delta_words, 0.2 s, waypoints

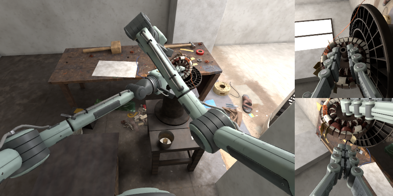R 73 352 602, 41 70 58, -72 64 -27, 0. L 141 414 564, 74 15 66, -1 98 -20, 15. Camera 1091, 0 71 70, 100 0 0

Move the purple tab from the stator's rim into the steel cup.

R up 3 near 1 L left 1 up 1 tipaway 0 close 15
